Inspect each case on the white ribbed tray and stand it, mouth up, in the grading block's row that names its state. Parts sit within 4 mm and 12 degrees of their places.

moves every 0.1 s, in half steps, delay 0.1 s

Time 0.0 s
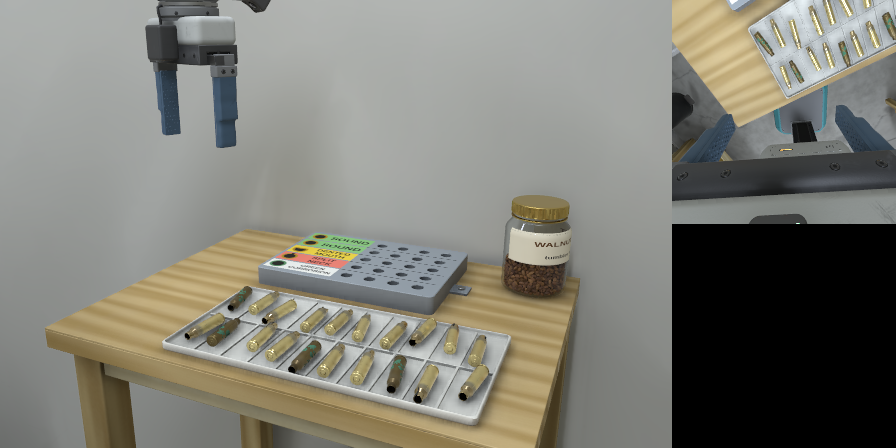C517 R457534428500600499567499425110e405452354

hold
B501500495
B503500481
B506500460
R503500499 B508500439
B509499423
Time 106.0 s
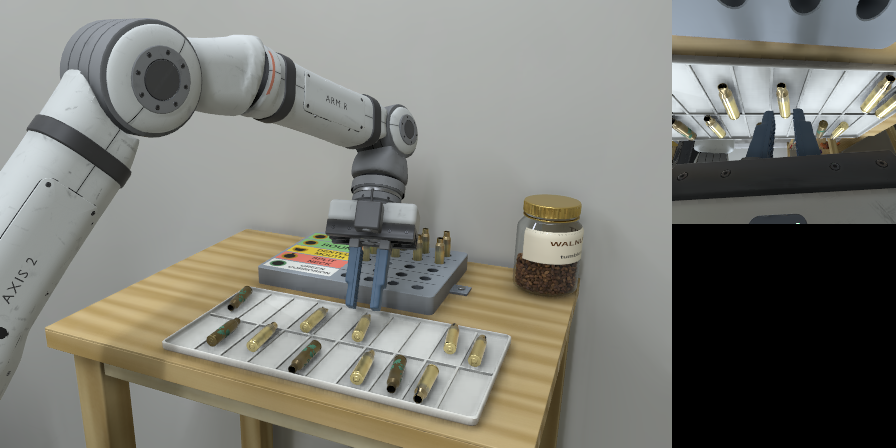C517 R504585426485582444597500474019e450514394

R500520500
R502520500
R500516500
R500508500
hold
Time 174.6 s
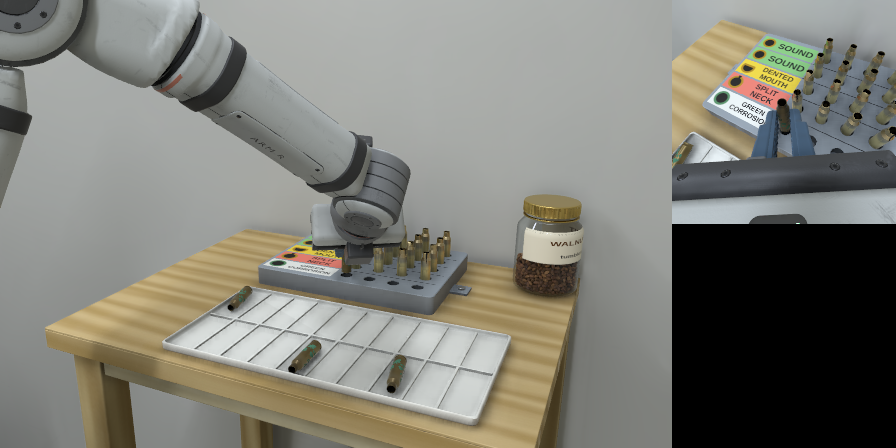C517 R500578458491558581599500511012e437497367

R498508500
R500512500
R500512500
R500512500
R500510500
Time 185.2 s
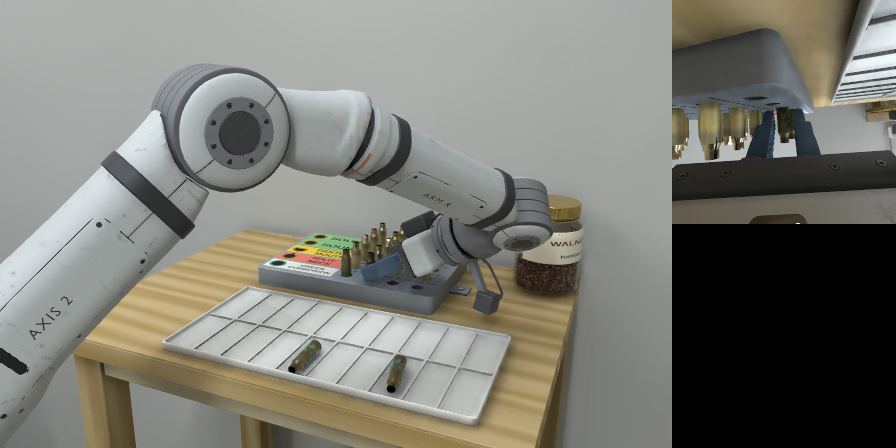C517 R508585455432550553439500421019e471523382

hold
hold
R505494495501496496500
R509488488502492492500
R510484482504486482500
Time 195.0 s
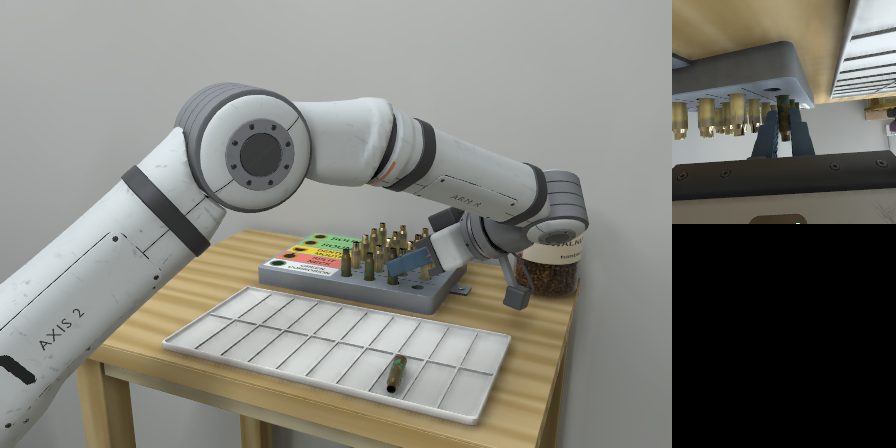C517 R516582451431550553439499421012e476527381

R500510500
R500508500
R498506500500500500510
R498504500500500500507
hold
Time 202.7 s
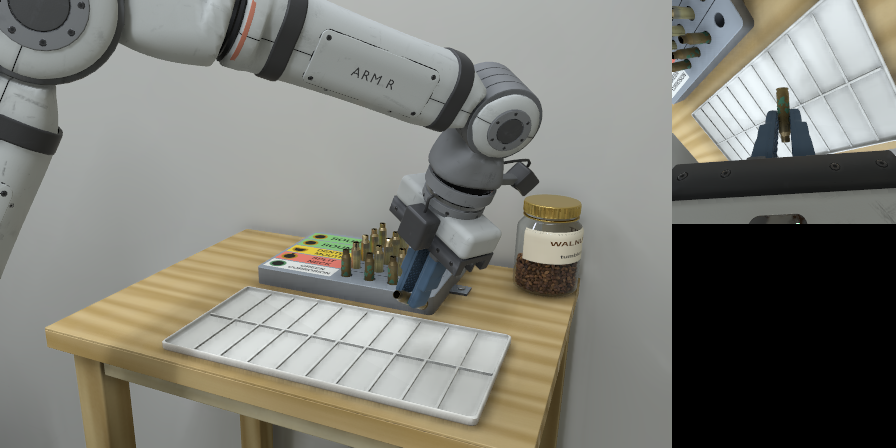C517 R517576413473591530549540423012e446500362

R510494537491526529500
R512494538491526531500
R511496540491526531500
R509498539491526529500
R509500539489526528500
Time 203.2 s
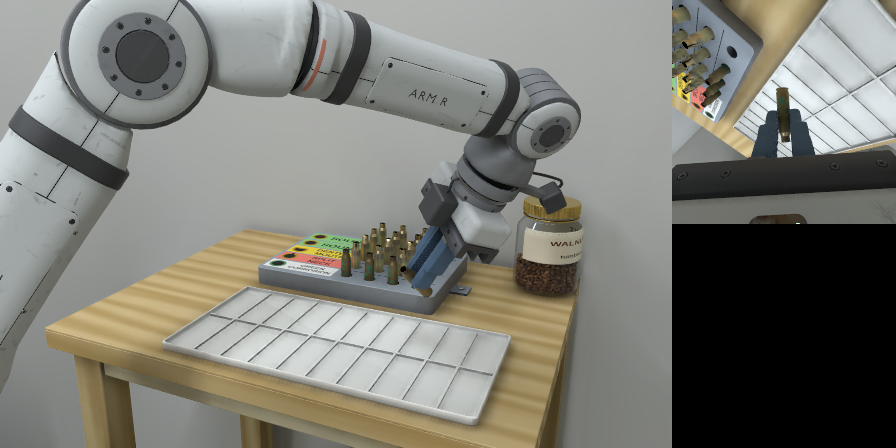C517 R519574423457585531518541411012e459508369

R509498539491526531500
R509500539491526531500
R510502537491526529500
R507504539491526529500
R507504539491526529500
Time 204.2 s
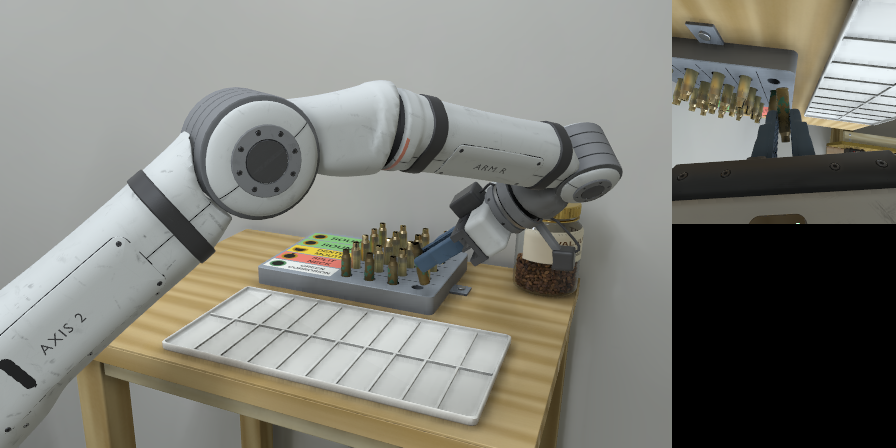C517 R524576443435562543458518411012e477528379

R501506521489526528500
R501506513492522527500
R500504508493518521500
R499502504497512514500
R500500502
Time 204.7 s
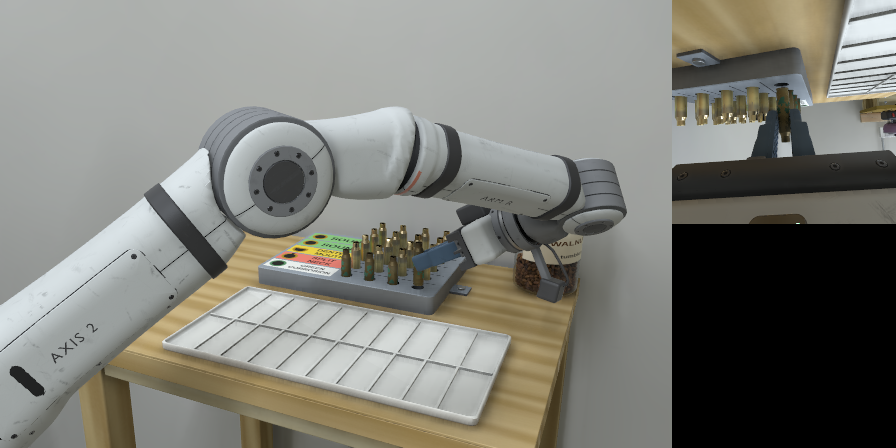C517 R524578447431550552440500420012e480532380

hold
R500500500
hold
R498502500
R500508500
R500512500
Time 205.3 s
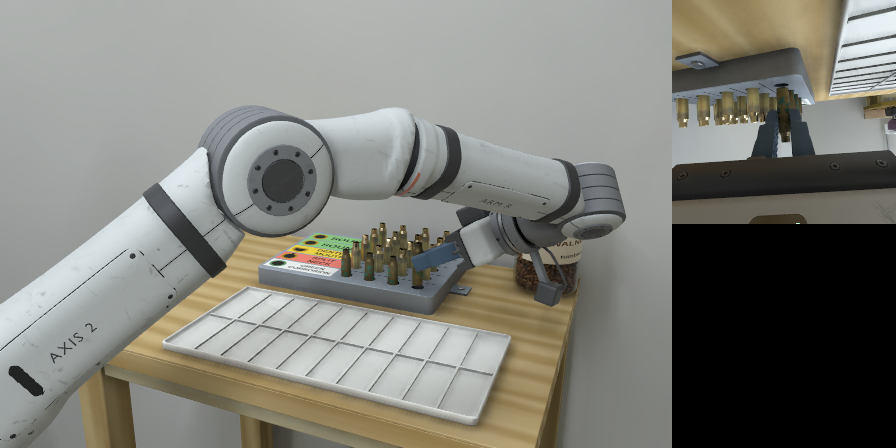C517 R524579447431550553439500421012e480532380

R500512500
R498510500
R498510500
R500512500
R500512500
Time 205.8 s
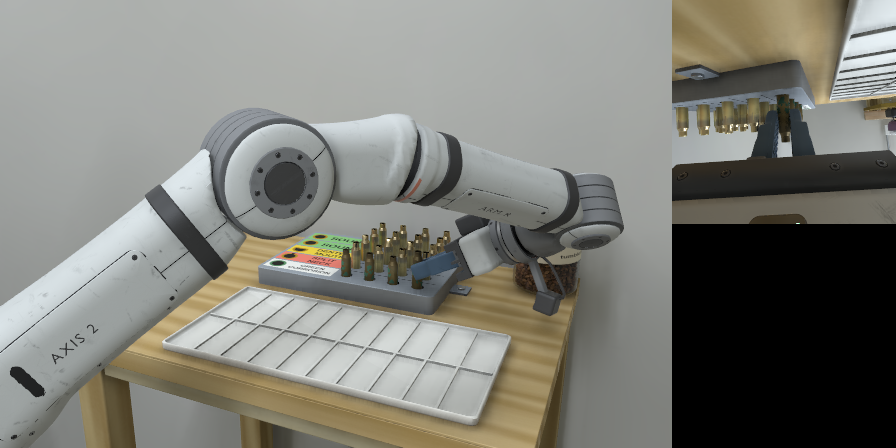C517 R524582447431550553439500421012e481532380

R500512500
R500510500
R500508500498500500500
R500506500498500500510
R498502500500500500507
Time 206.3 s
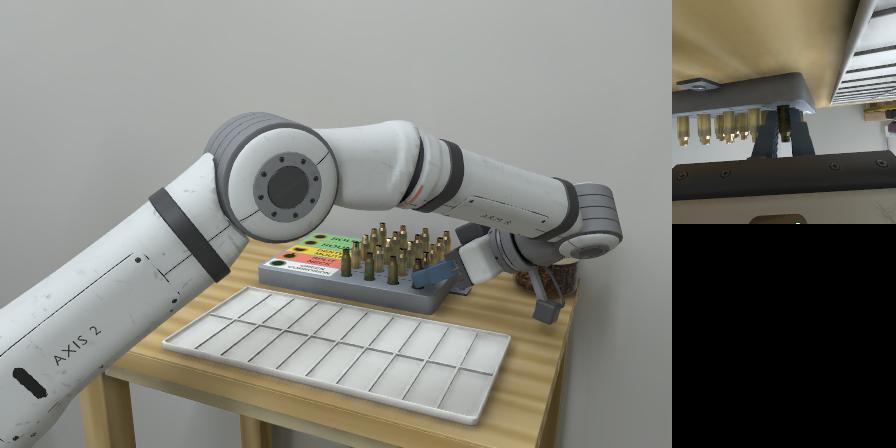C517 R524584447431550553439499421012e481533380

hold
R500500500
R500500500
hold
hold
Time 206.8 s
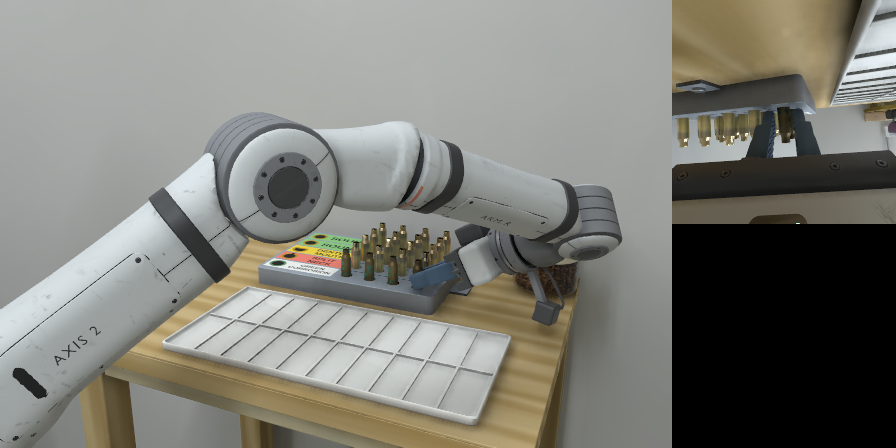C517 R524585447431550553439499421019e481533380

hold
hold
R503492497499498496500
R508486494500492492500
R508480492500484484500
R507478496500478475500
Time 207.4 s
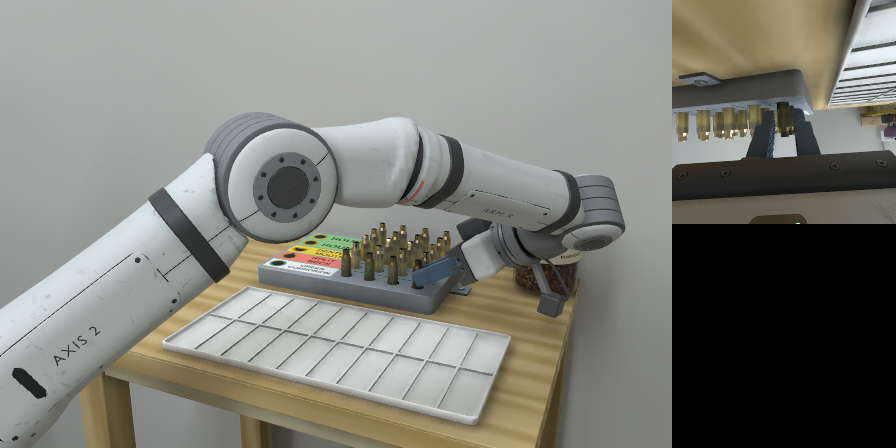C517 R525583446431553550442502419019e481533380

R505472497499476471500
R505466497499474471500
R505466497499474471500
R502464499501474471500
R500462500501474471500
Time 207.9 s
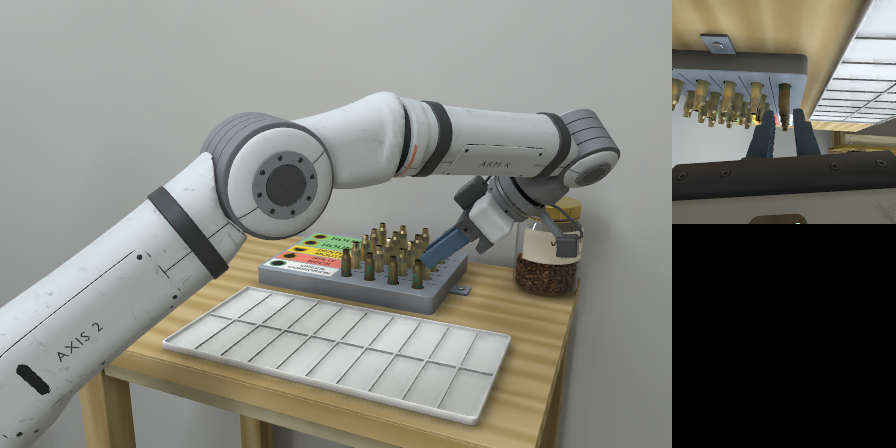C517 R526575446438570535463513408019e480533383

R500462500501472471500
R500464502500472473500
R497464503500472473500
R497464503500472473500
R497464505500472473500
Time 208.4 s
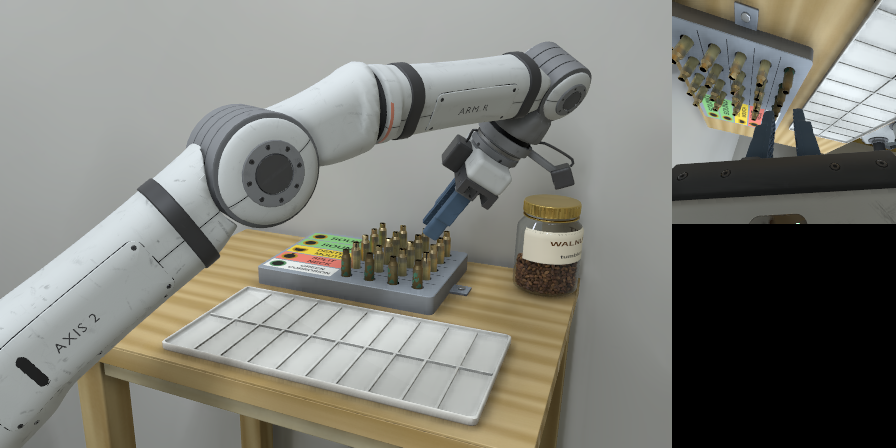C517 R526566446450584521491519402019e477532387

R496464507500472473500
R494464507500470475500
R492464506502470476500
R492466508502470476500
R489466510501470478500
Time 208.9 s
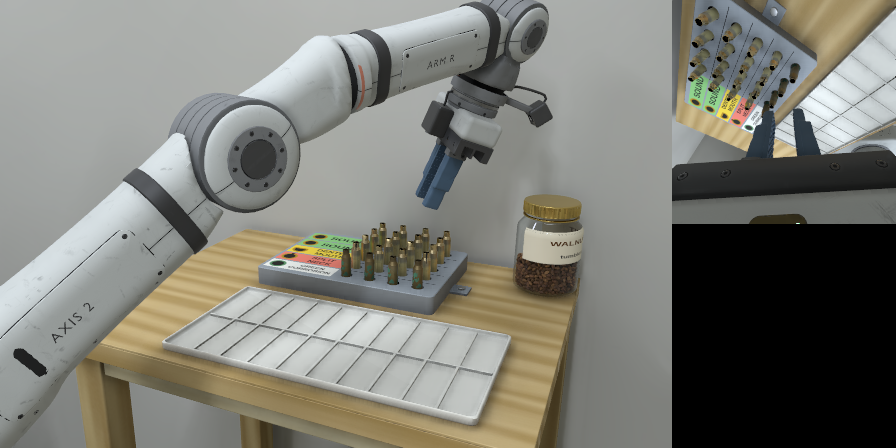C517 R525557448466593511521519404019e472530392

R489468514501468478500
R485478519501468478500
R480486522501468478500
R478500522501466480500
R481514520502466482540
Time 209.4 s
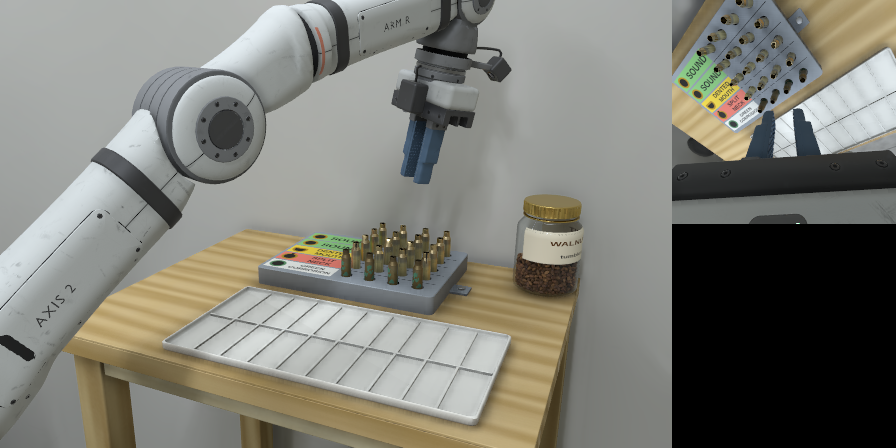C517 R521551452483598504550512414019e464524394

R481524518502466484540
R482526516502464484540
R487526513501464486540
R491524510503464486540
R492522508507466487540
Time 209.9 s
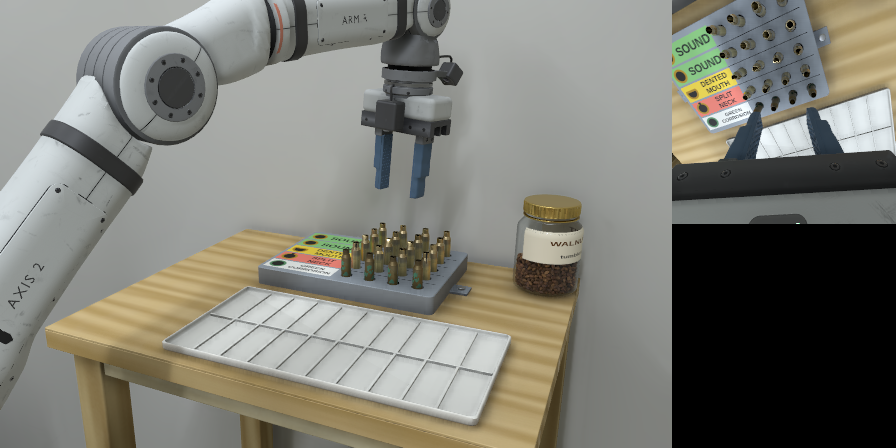C517 R517557456495600502576505435053e454515392

R492518508511468488540
R495512505513472487540
R497508503512478484535
R498502501507488489500
hold
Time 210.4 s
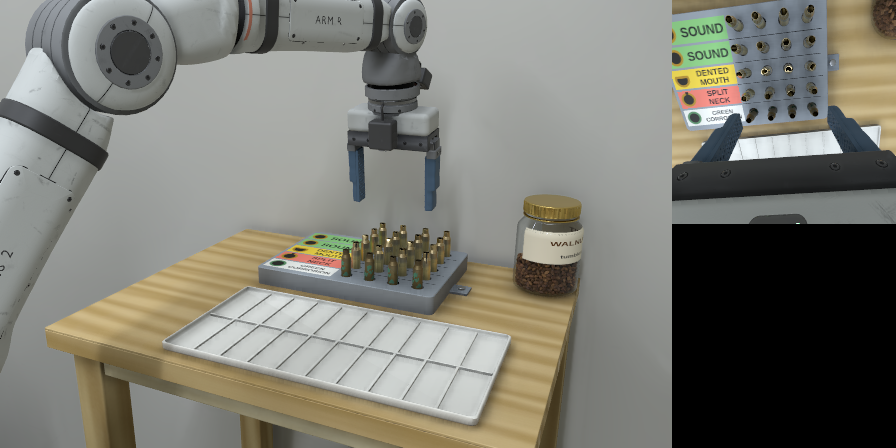C517 R516561458506599511590500456098e447508387

hold
hold
hold
hold
hold
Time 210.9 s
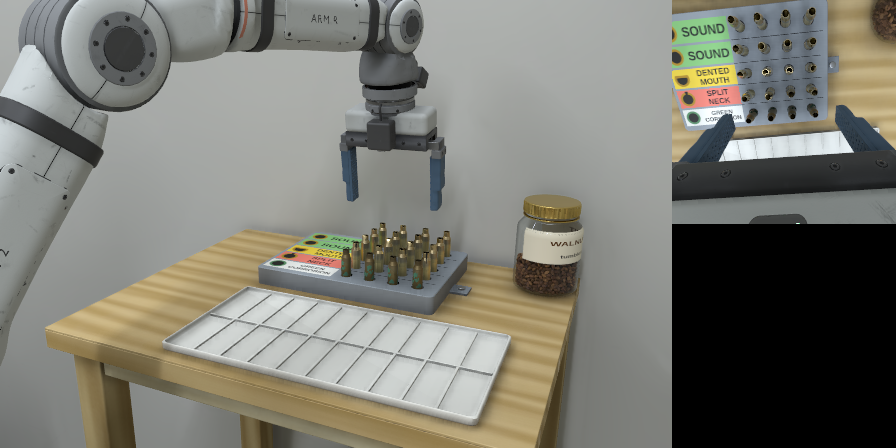C517 R516561458506599511590499456110e446507386

hold
hold
hold
hold
hold
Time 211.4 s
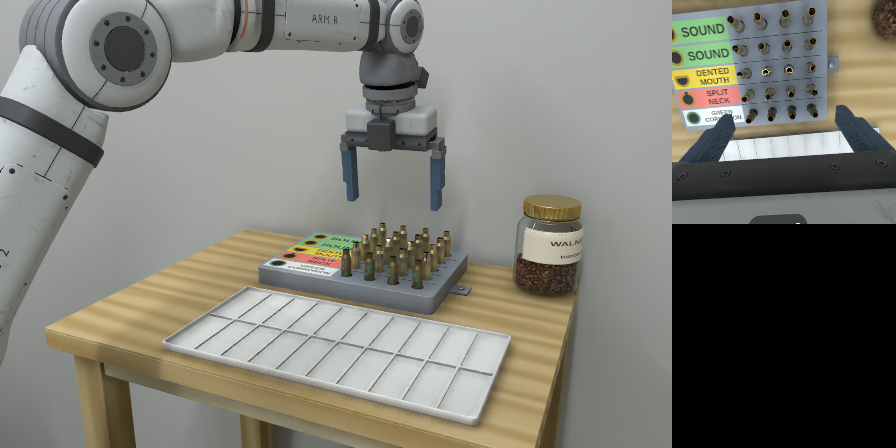C517 R516561458506599511590499456110e446507386

done
